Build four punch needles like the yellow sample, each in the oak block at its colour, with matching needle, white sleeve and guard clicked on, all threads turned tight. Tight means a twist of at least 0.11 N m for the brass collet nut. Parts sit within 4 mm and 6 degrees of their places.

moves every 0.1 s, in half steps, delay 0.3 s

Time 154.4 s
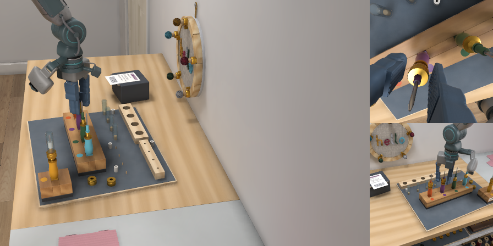C530 R426672555500600500471500404034e380532520

R501496502501464498500
R498496499501486498500
hold
hold
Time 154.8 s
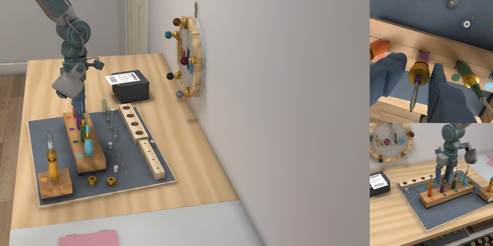C530 R428672556499600500539500408034e381533520

R498498499500500500467
hold
hold
hold
R499498498500504500500
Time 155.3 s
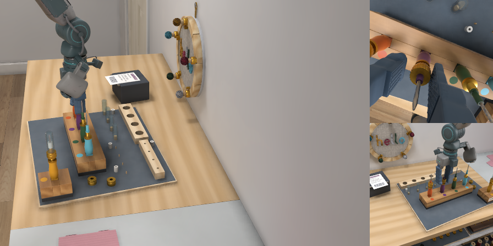C530 R428672556500600500543500410033e381533521

R497498497500520500500
R495498496500540500500
R490498497500570500500
R488498499502596501500
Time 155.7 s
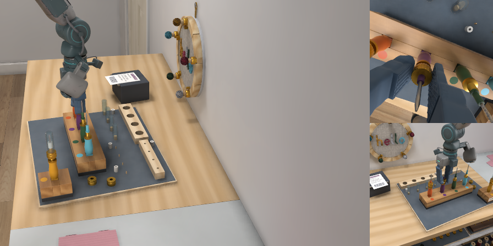C530 R428672556500600499540500408024e381533521

R487498500502610501500
R487496502500614500500
R488496505500614500500
R490498505502612501500
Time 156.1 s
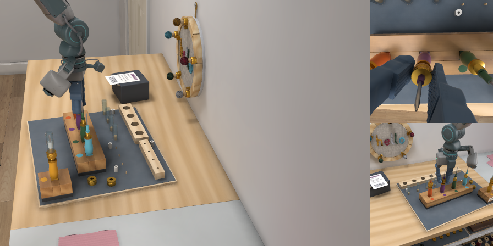C530 R427672556500600500483500401024e380532521

R491498508502612501500
R493498508502614501500
R497496510502614501500
R499496510501614498500
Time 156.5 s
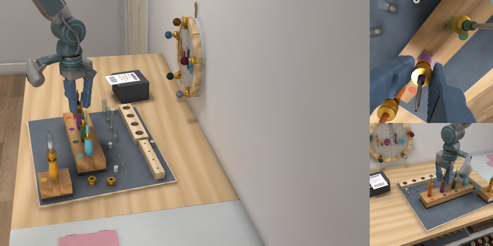C530 R424672557499600500415499447024e379532522

R502498509501612498500
R504498507501612498500
R507496506502614501500
R507498504502614499500
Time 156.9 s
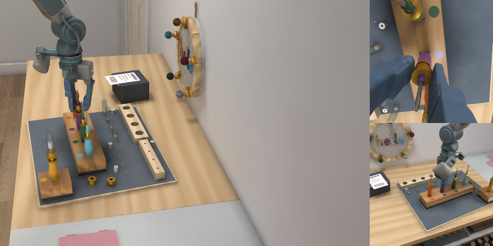C530 R424673560500600499404500530024e379533523

R508498502501614498500
R508498500501612498500
R509498498500612500500
R509498496500614500500
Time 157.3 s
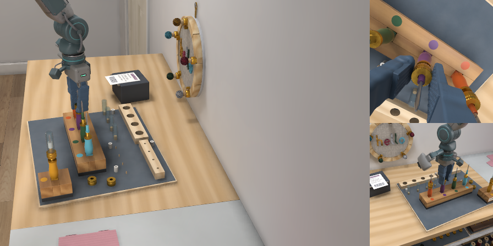C530 R426673562500600500459500591024e380533523

R508498494500614500500
R509498492501612498500
R507498490501612498500
R506498487500614500500
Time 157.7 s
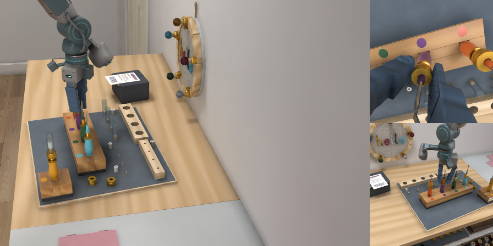C530 R428673562499600500542500591024e381534523

R502498486500614500500
R500498487498612499500
R498496487498610499500
R495496488500602500500
